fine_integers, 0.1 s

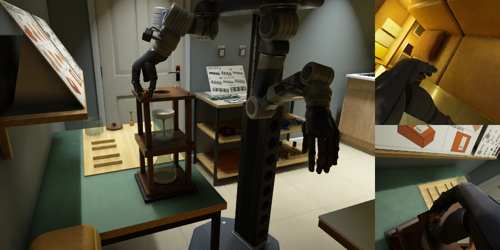R 528 99 383, 0 0 -100, 45 -89 0, 18, tips 15 30 124, 24 62 126, 6 62 125, -10 43 56, -22 42 51. L 223 481 237, 0 0 -100, -70 -72 0, 96, tips 15 12 123, 21 -106 124, 4 -106 125, -13 -107 122, -28 -104 102. Base. Camera 853 857 547, -51 -80 -32, -85 53 0
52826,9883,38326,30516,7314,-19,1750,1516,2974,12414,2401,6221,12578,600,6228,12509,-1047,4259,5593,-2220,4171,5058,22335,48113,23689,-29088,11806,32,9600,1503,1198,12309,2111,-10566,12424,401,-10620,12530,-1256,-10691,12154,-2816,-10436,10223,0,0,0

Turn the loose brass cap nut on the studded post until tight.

52807,9941,38369,30502,7361,-26,347,1561,3482,12312,2353,5923,12528,598,5983,12465,-1067,4280,5580,-2167,4166,5084,22335,48178,23651,-29098,11808,28,9600,1501,1198,12309,2112,-10566,12424,401,-10620,12530,-1257,-10690,12154,-2817,-10436,10223,12,8,3
